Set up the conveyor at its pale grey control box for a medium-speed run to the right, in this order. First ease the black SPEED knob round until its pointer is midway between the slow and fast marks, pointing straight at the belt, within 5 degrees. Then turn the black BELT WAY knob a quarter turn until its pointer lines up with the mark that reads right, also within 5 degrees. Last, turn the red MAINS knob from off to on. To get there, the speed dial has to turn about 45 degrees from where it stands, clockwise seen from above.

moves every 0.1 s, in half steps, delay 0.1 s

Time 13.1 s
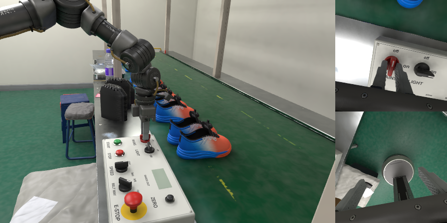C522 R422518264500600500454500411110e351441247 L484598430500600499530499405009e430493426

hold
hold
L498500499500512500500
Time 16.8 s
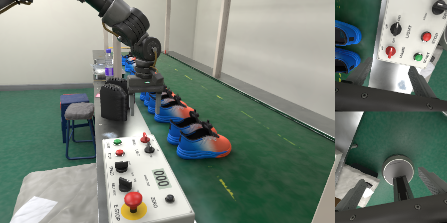C522 R422518264500600500454500411110e351441247 L484575430500600500405500470076e428471411

hold
hold
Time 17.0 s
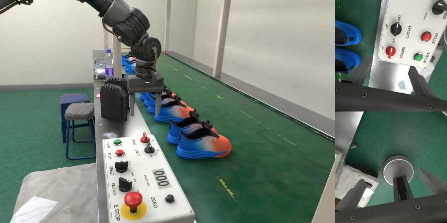C522 R422518264500600500454500411110e351441247 L484576430500600500405500470076e428471411

done
